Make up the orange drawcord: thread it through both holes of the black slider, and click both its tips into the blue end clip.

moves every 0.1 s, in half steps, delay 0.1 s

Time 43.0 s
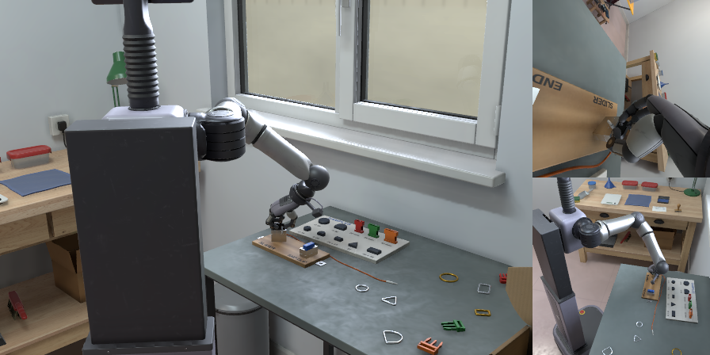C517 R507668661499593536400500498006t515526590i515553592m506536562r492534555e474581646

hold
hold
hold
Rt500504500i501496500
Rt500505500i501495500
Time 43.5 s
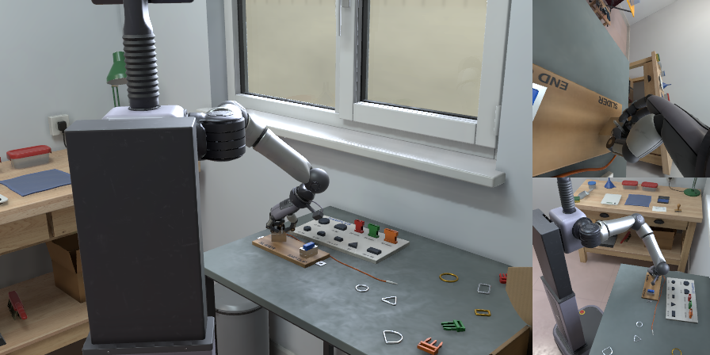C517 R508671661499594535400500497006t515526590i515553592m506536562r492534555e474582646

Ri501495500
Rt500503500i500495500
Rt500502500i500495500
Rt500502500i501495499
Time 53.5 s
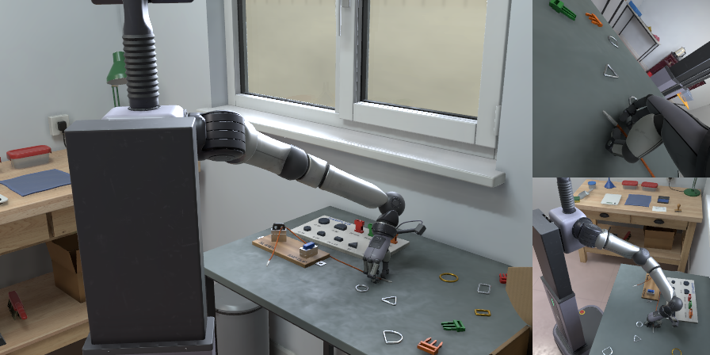C517 R569683605506600496437500423007t515525590i515554591m505536562r492534555e513608625

Ri500496501
Rt500502500i501495500
Ri501495500
Rt500502500i501495500
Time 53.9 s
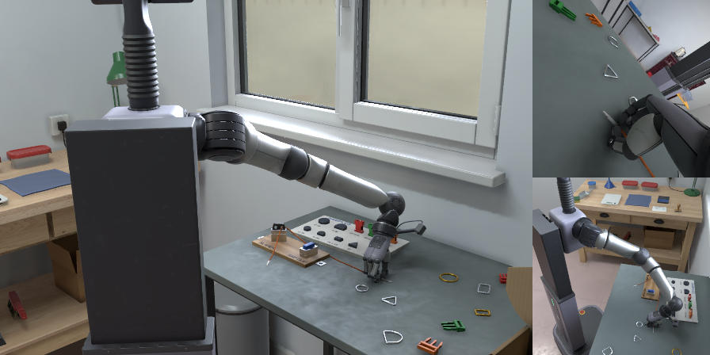C517 R569683605506600496437500423001t515529590i515550591m505536562r492534555e513608625

Rt500503500i500496500
Rt500503500i500496500
Rt500503500i500496500
Rt500499501
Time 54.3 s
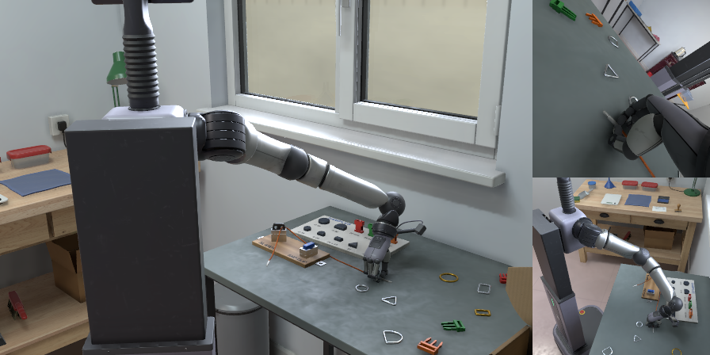C517 R569683605506600496437500423000t515531590i516545591m505536562r492534555e513608625

Rt501504498i501496498
Rm500500499r500500499
Rt500505498
Ri500496498m500500498
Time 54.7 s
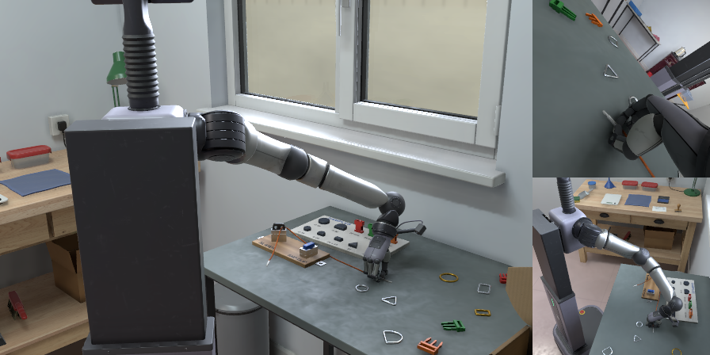C517 R569683605506600496437500423000t515531590i516543591m505536562r492534555e513608625

hold
Rt500506497i501494497r500501498
Rt500507497m500500499
hold
Rt501508496i502493496
R497496500t501509496m500501499
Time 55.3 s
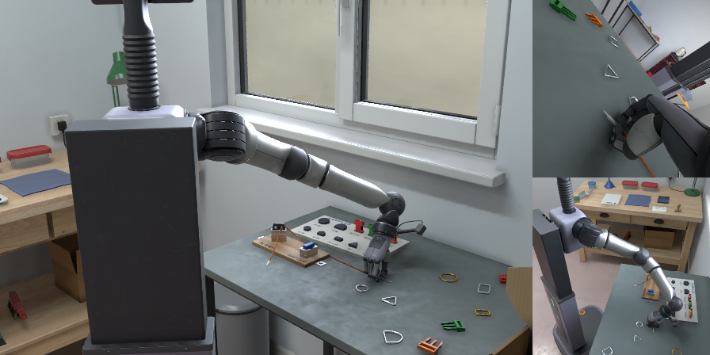C517 R569683605506600496437500423000t515532590i516544591m505536559r492535552e513608625

R497486500t501509495i502492495r500500499
R497472502500504500500t501510495i502491495
R493456505500510500500i502490494m500500499
R489438512500520500500t501511494m500500498r500500498
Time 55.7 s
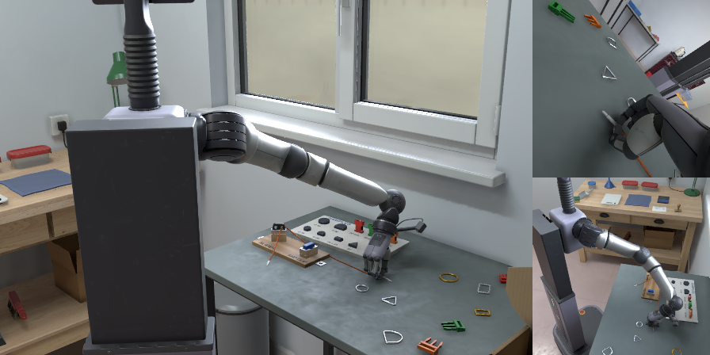C517 R569680606506600496436500423000t515532590i516544592m505537558r492535551e513607626

R480418521499530498500t501512493i502489493m500500497
R470406538499542498500t501513493i502488492r500500498
R454408556497552500500m500500498r500501498
R441428576497556500500t501514492i502487491m500500498
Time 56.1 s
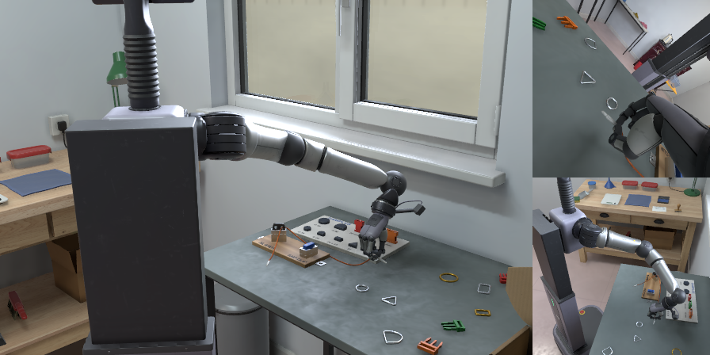C517 R566667610506600495423501437000t515532591i516543592m505537555r492535549e511599631

R429454591497556500500t502515491i503486490e468448532
R423478600497554500500e466450528
R418490603498552501500t502514492i503487491e467456526
R417496604498550501500t502513492m500501499r500500499
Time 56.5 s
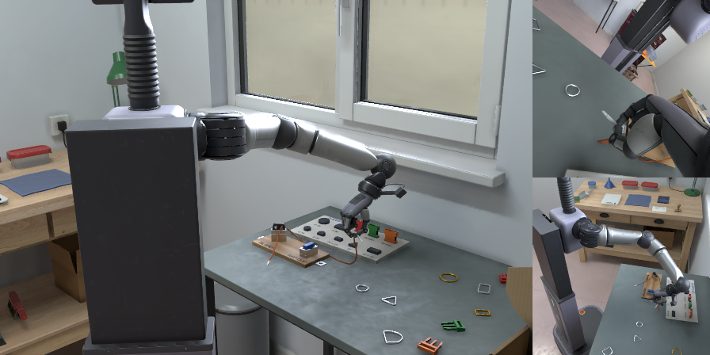C517 R554659625504600491406501465000t515532591i516543592m505537554r492536548e506590637

R417498604498550501500i503488491
R418498606497550500500r500501499
R420498605498550501500
R420498605498550501500
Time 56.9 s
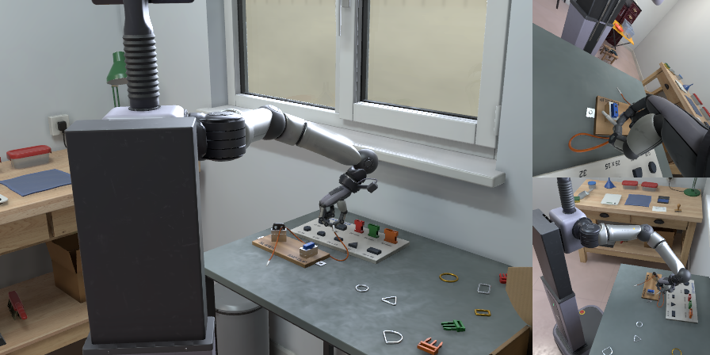C517 R541659643501599489400500493000t515532591i516543592m505538553r492536547e499585641

R418498603498550501500
R418498603498550501500
R416500603498552501500
R415504601498552501500
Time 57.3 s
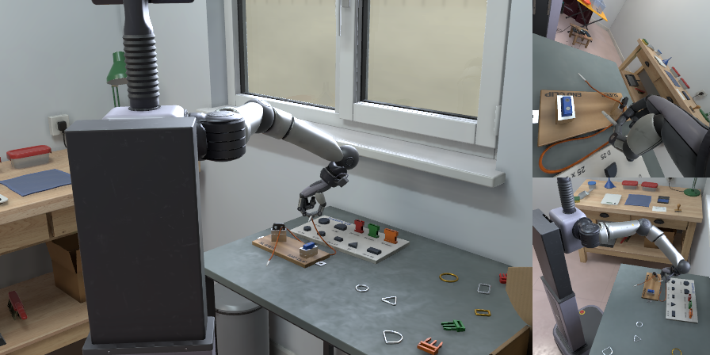C517 R525659664497599488404500526000t515532591i516543592m505538553r492537547e490580644

R415508598498552501500t502515491i503487490
R413514595498550501500
R410518595498550501500t503517489i504484488
R409522590498548501500t503519487i504482486
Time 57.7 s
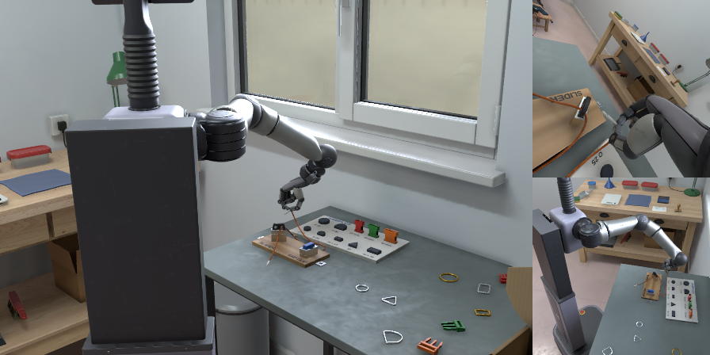C517 R512661678493599488414500550000t515532591i516543592m505538553r492537547e484578645

R408526589500542500500t504521484i505481483
R428526560500518500500t504524482i506479481
R459522519501480502500i506479480
R497514478501446502500t504523483i506480482
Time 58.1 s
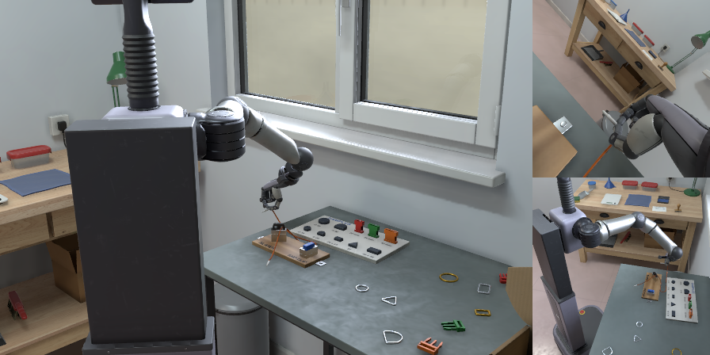C517 R498666692491599489425500566000t515533591i516543592m505538553r492537547e476579646

R518510453500428500500t503519487i504482486m500500499
R527506444500426500500t502515491i503486490r500500499
R524506444500430500500t502513492i503487491
R519502447500440500500
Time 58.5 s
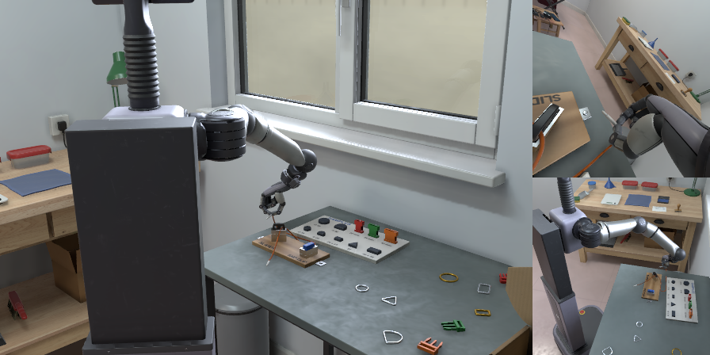C517 R502668684496599486404500528000t515532591i516543592m505538552r492537546e480586645

R511502449500452500500
R505498458500466500500r500500501
Rm500500501
hold
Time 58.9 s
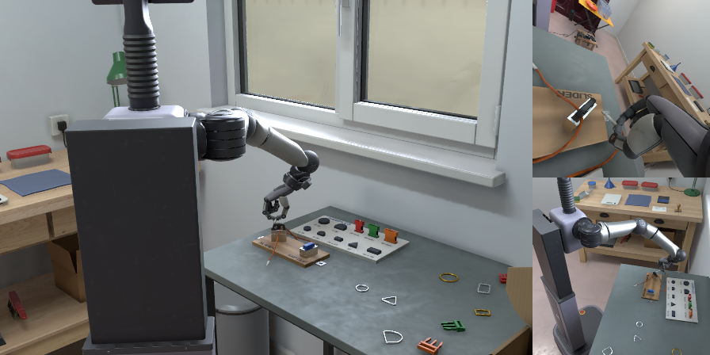C517 R503668677499599486400500505000t515532591i516543592m505538552r492537546e480587645

hold
hold
hold
hold
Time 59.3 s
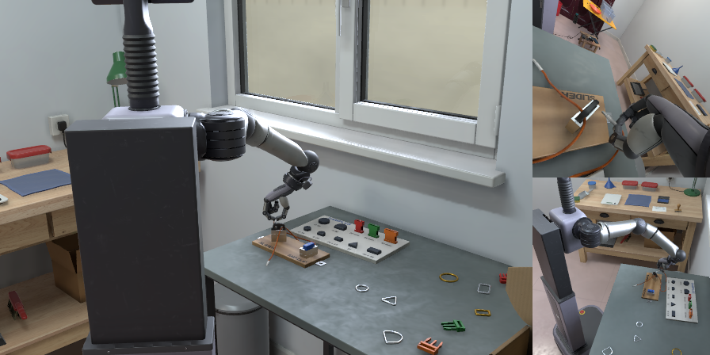C517 R503668677499599485400500504000t515532591i516543592m505538553r492537547e479587645

hold
hold
hold
hold
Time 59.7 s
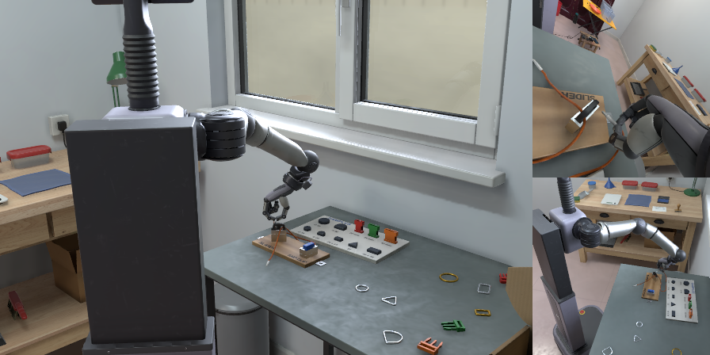C517 R503668677499599485400500504000t515532591i516543592m505538553r492537547e479587645

hold
hold
hold
hold
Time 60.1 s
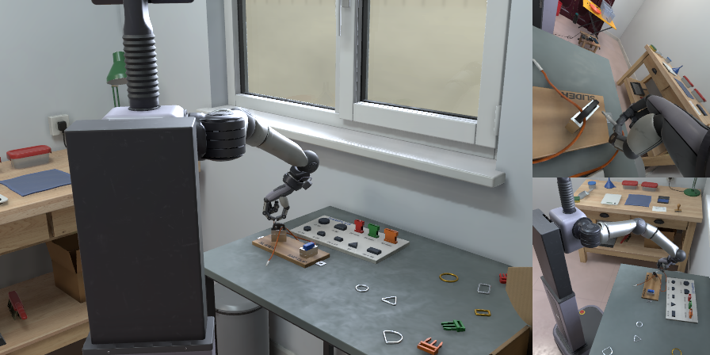C517 R503668677499599485400500504000t515532591i516543592m505538553r492537547e479587645

hold
hold
hold
hold
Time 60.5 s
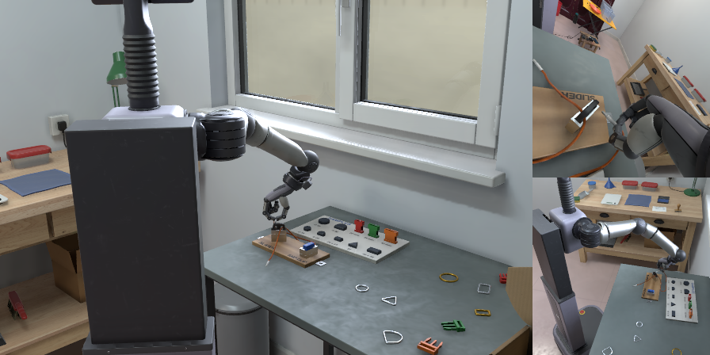C517 R503668677499599485400500504000t515532591i516543592m505538553r492537547e479587645

hold
hold
hold
hold
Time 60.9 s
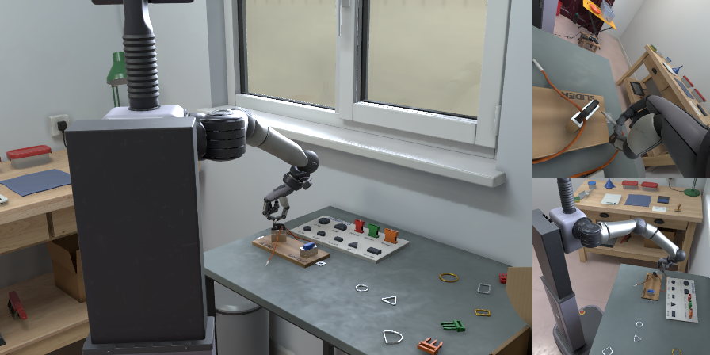C517 R503668677499599485400500504000t515532591i516543592m505538553r492537547e479587645

hold
hold
hold
hold
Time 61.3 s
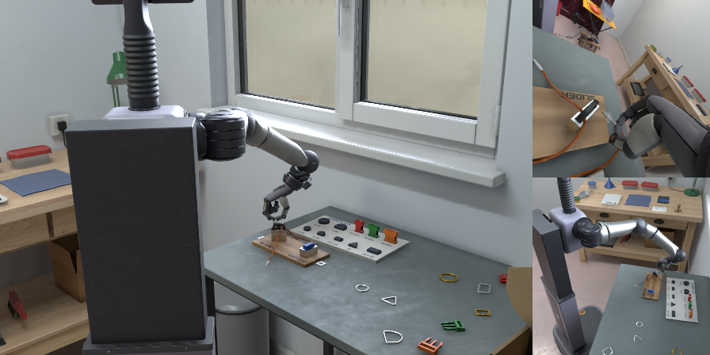C517 R503668677499599485400500504000t515532591i516543592m505538553r492537547e479587645

hold
hold
R499500491499494498500
R499500484499492498500
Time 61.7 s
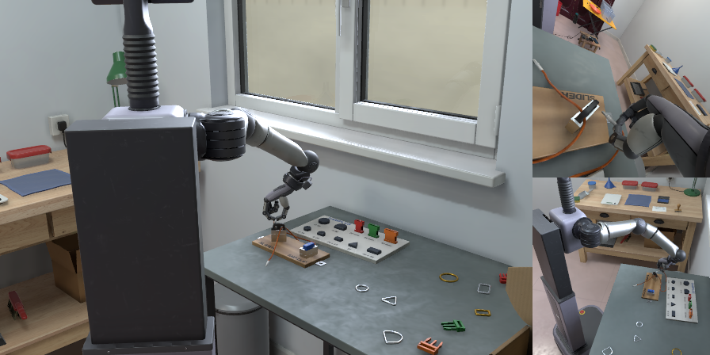C517 R503668677499599485400500504000t515532591i516543592m505538553r492537547e479587645

R498500480499492498500
R499500481
R499498481500498500500
R499498481
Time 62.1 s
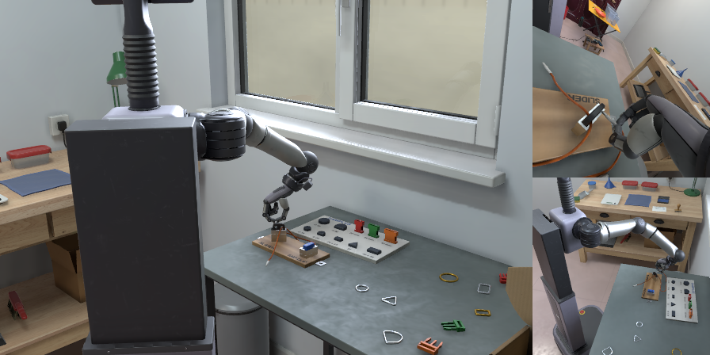C517 R503669674500599485400500500000t515532591i516543592m505538553r492537547e478586645

R498498477
R496498473
R495498472
R493498473
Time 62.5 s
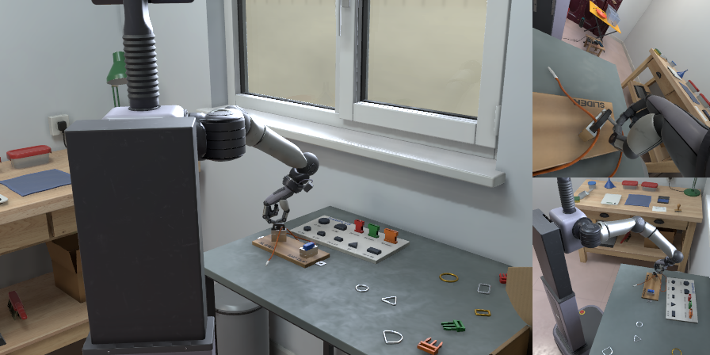C517 R503669670500599485400500500000t515532591i516543592m505538553r492537547e476585645

R493498480
hold
hold
hold
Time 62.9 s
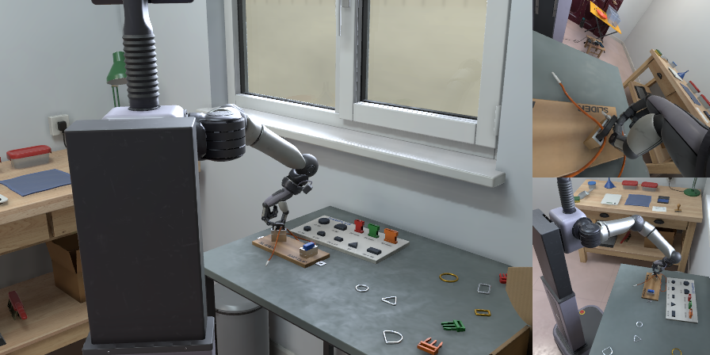C517 R503669667500599485400500500000t515532591i516543592m505538553r492537547e474584646

hold
Rt501512492i502489492
Rt501505496i501497496m500498503r500498503
Rt500497499i499506499m500499506r500497506
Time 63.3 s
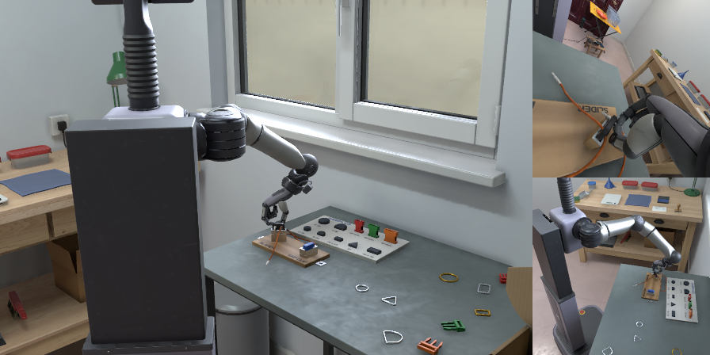C517 R503669667500599485400500500000t515532591i516543592m505538553r492536547e474584646

Rt500494500i499509500m500499509r500499506
Rt499493500i498510500r500499505
Ri499505500r500500503
Rt500498500
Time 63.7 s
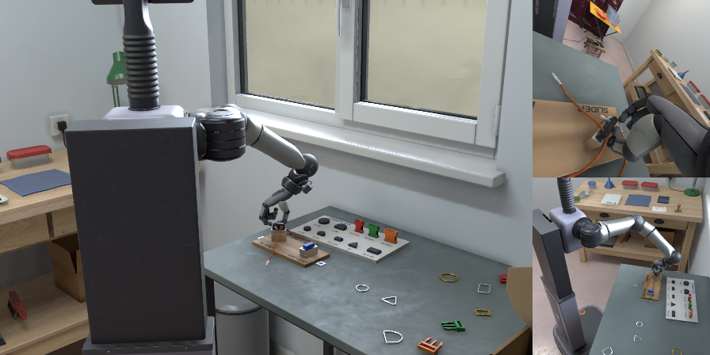C517 R503669667500599485400500500006t514526590i515553591m505536562r492534554e474584646

Rr500500501
hold
hold
hold
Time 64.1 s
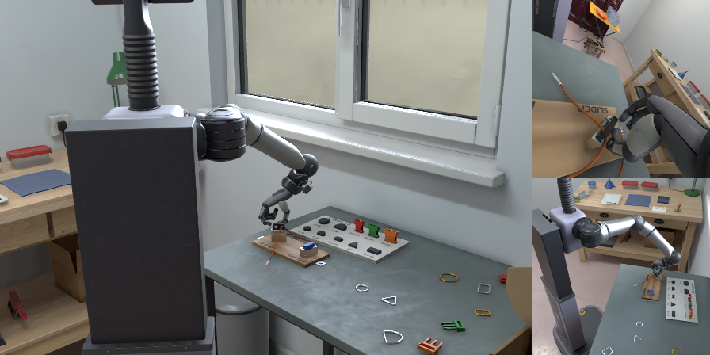C517 R503669667500599485400500500007t515525590i515553591m505536562r492534555e474584646

hold
hold
R498502504
R497506509
R496508512
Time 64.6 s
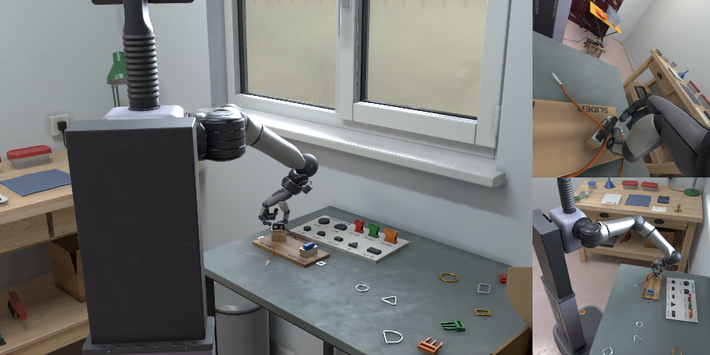C517 R503669667500599485400500500007t515525590i515553591m505536562r492534555e474584646

R495508513
hold
hold
hold
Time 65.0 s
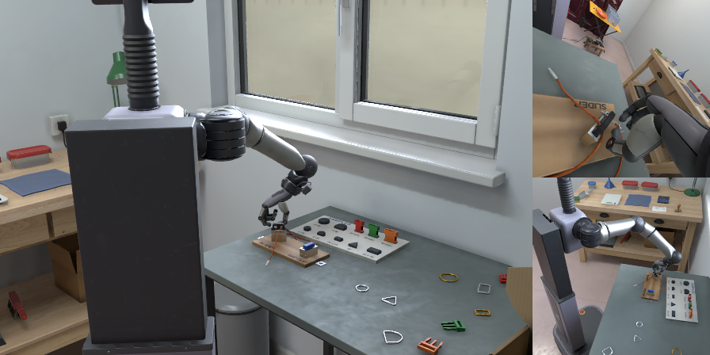C517 R502670670500599485400500500007t515525590i515553591m505536562r492534555e475586645

hold
Rt500504500i501496500
hold
Rt500504500i501496500
Rt500503500i500496500
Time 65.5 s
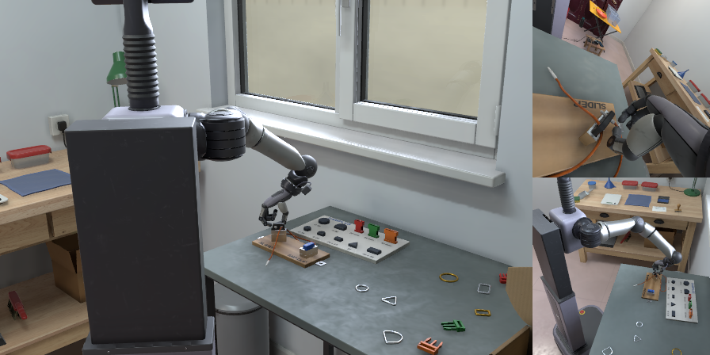C517 R502670670500599485400500500002t515529590i516550591m505536562r492534555e475586645

Ri500496500
Rt500503500i500496500
Rt500503500i501496500
Rt500504500i501496500
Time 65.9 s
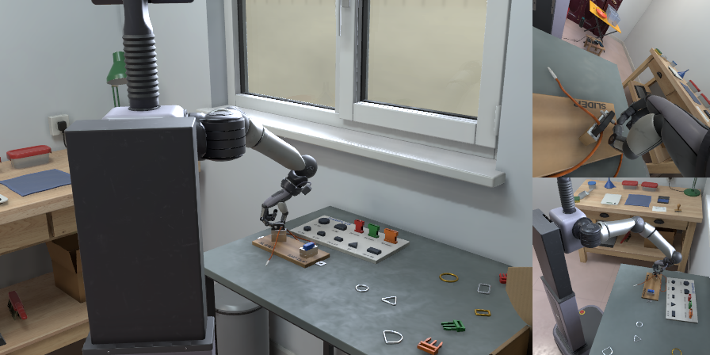C517 R502670670500599485400500500000t515532591i516546591m505536562r492534555e475586645

Rt500504500i500497500
R500496493t500504500i500496499
R500494490t500505500i500495499
R499492488t500505499i501495498
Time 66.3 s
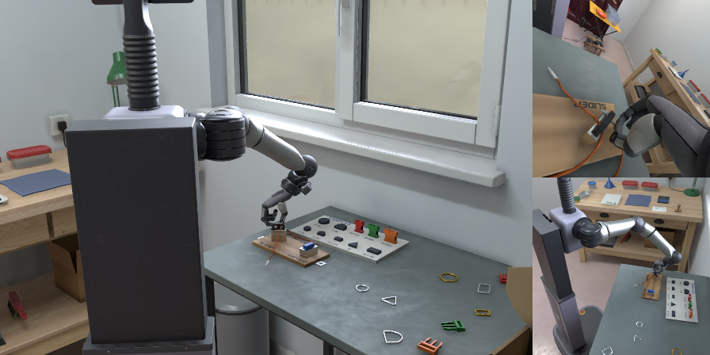C517 R502670669500599485400500500000t514534592i516543592m505536562r492534555e475586645

R499490488t500506499
R499490488t501504497i501497497
R500492490t501507495i501493495m500500498r500500498
Rt502510493i502490493m500500497
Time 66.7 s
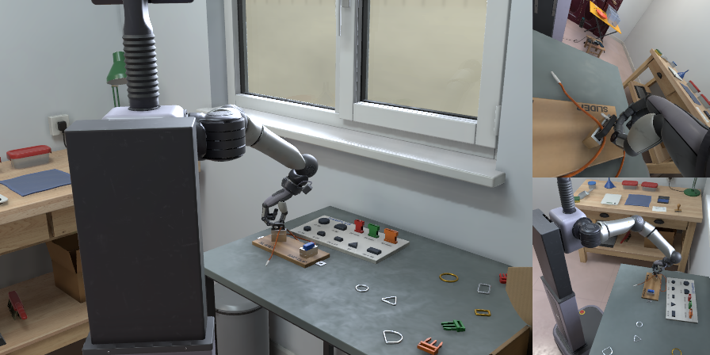C517 R502669668500599485400500500000t514535592i516543592m505536562r492534555e475585646

Rt502510494r500500497
Rm500500497
Rm500500497r500500498
Rr500500498
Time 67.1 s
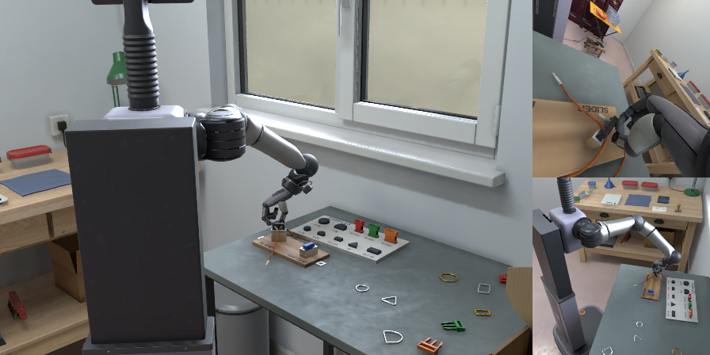C517 R503669667500599485400500500000t512536591i516543592m505537558r492534552e474584646

Rt503507496i501494496m500500497r500500498
Rt503503498i501498498r500500498
Rt502502499i501499499m500500499r500501499
Rt502501499i501500499m500500501r500501500
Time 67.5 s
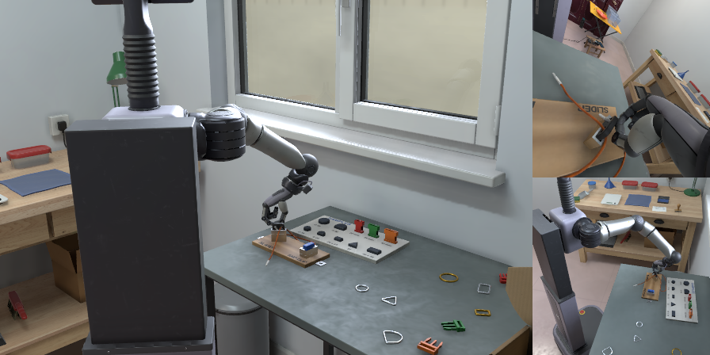C517 R503669667500599485400500500000t513535591i516543592m506537555r492534550e474584646

Rt501498499i500503500m500500503r500500502
Rt500492499i499507500m500500505r500499504
Rt501490500i499510500m500500505r500500505
Rt500492500i498507500m500500504r500500504
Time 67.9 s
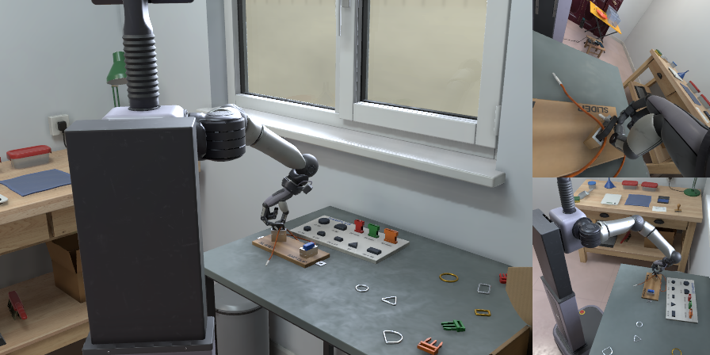C517 R503669667500599485400500500000t514531590i516548592m506536559r492534552e474584646

hold
hold
hold
R497480500
R497464500503500500500t500501500i500499500
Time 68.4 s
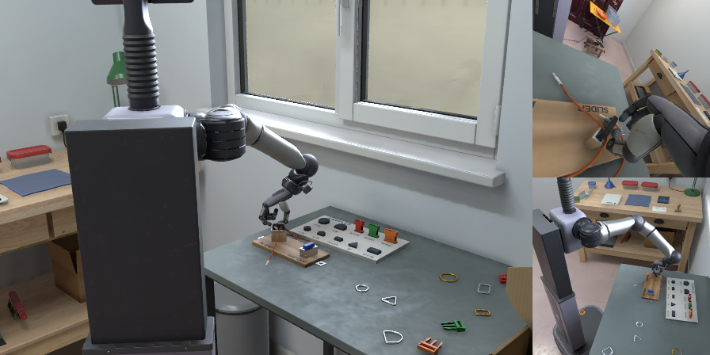C517 R503669667500599485400500500007t514525590i515554592m506536562r492534555e474584646

R498460497512502499500
R500470490522502500500
R501482484532502500500
R499490481539502500500
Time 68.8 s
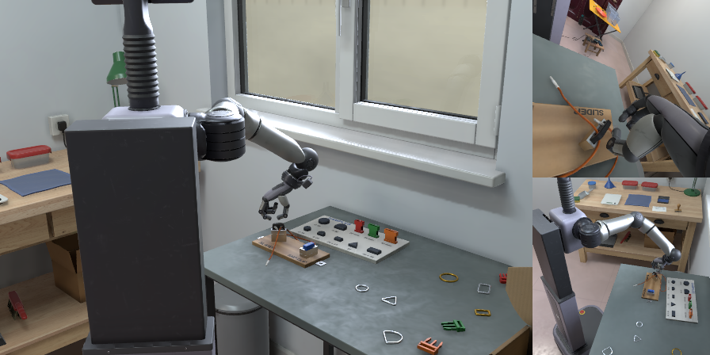C517 R503664667500600490400500501006t514526590i515553592m506536562r492534556e472580646

R500496478543502499500
R498500480545504498500
R500500478543504499500e494484499
R500502478542504497500
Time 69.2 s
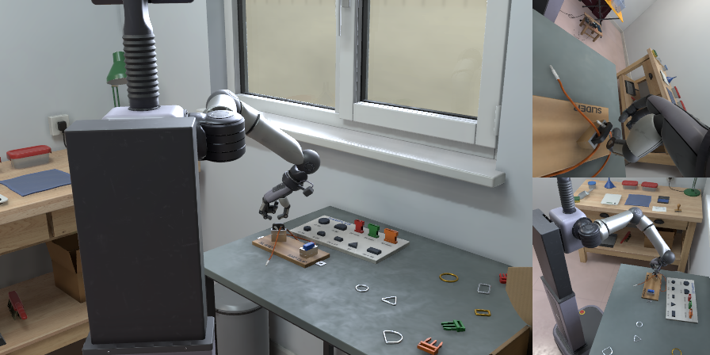C517 R503663665500599514400500502006t514526590i515553592m506536562r492534556e470574646

R498500480540502499500
R497500482538502498500
R498500487529502499500
R499500491519502499500
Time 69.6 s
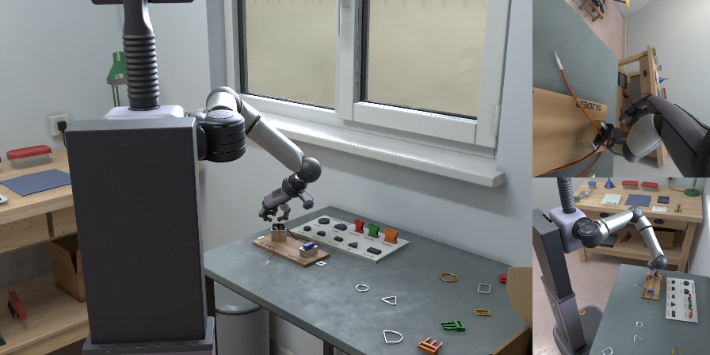C517 R503663662502592540400500504006t514526590i515553592m506536562r492534556e471573646

hold
R498500497504500499500
hold
hold
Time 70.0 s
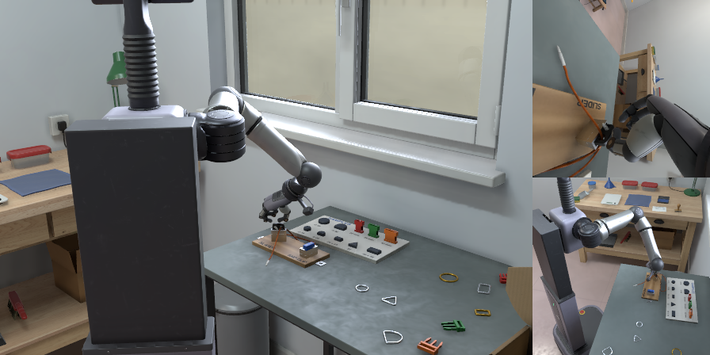C517 R503663662502589545400500505006t514526590i515553592m506536562r492534556e472573646

hold
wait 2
R498496504489500498500
R496496512477502494500
R496496525460504489500
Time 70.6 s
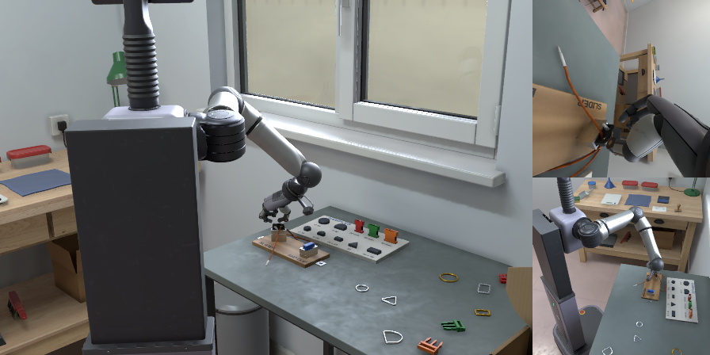C517 R503663662503590543400501505006t514526590i515553592m506536562r492534556e472573646

R496496532448506485500
R496498539439508482500
R495500542433508481500
R495504545435508480500
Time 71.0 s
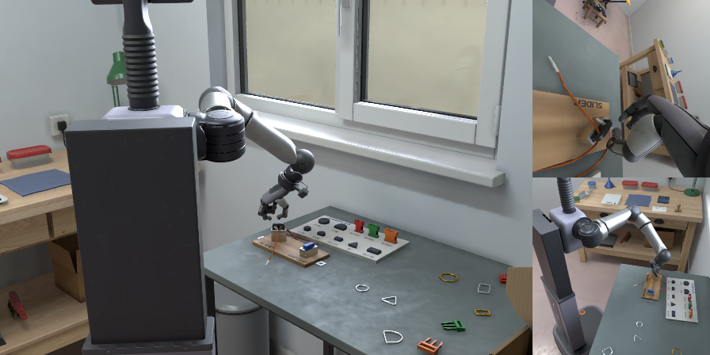C517 R503663667511598513401511506006t514526590i515553592m506536562r492534556e466573645

R494506543439508482500
R494506533451508486500
R494504523463506489500
hold
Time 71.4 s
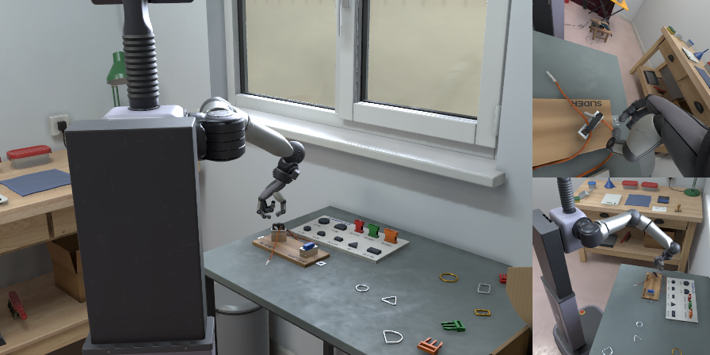C517 R502664672521596479403522504006t514526590i515553592m506536562r492534556e466580645

R496500505
hold
hold
R499498498
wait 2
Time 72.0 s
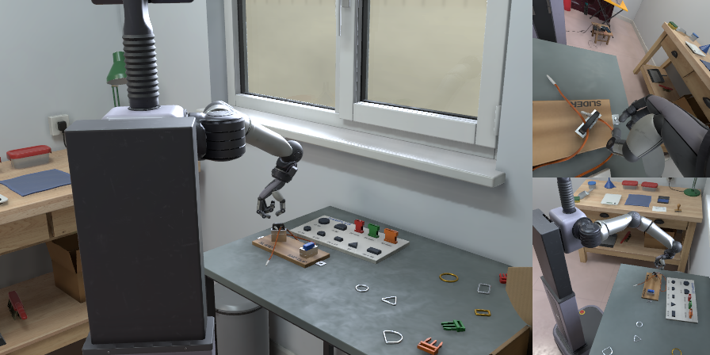C517 R502664674522594473403524504006t514526590i515553592m506536562r492534556e467582645

R502494482512500506500
R506490464526498516500
R509486443541496527500
R510488430551494531500
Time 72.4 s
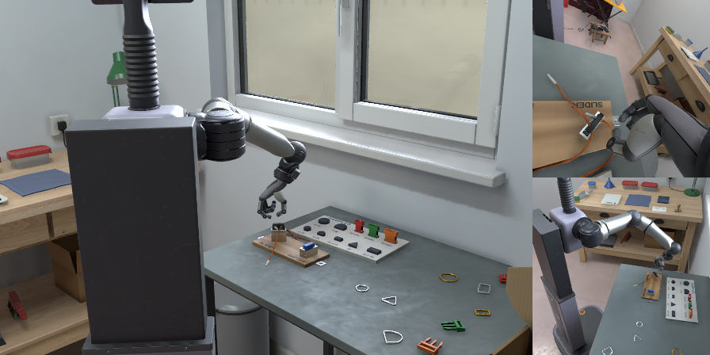C517 R503664671517597482402518505006t514526590i515553592m506536562r492534556e467580646

R508500438547494528500
R504510453534496520500
R500512476521498512500
hold
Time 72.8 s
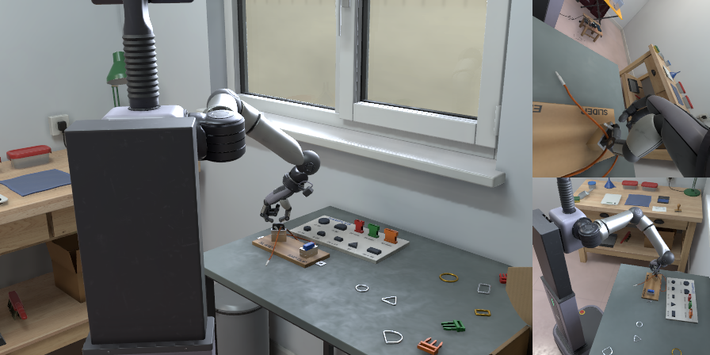C517 R504664662502600506400502505006t514526590i515553592m506536562r492534556e471574646

R498502497
hold
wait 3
R499506498
R498514497502500499500
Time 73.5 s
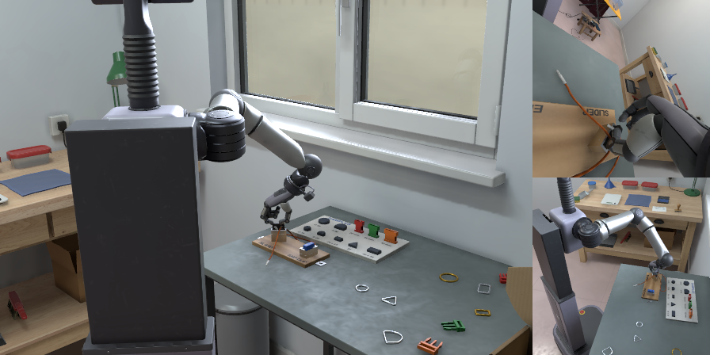C517 R504665661500600509400500505006t514526590i515553592m506536562r492534556e472575646

R498520497504500499500e500518503
R499520498
R499512498504498499500
hold
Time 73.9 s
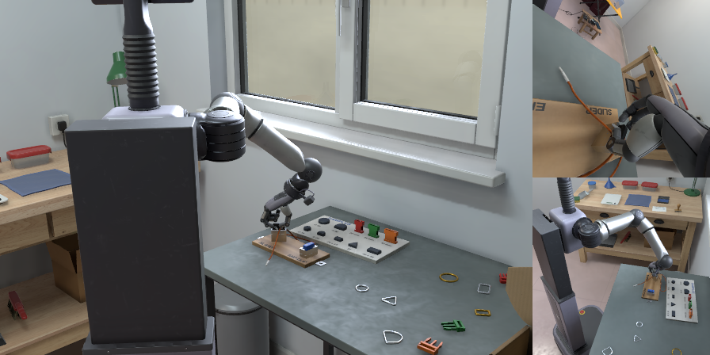C517 R504668661501599511400500505006t514526590i515553592m506536562r492534556e472577646

hold
hold
Rt501503500i501495500
R497498500
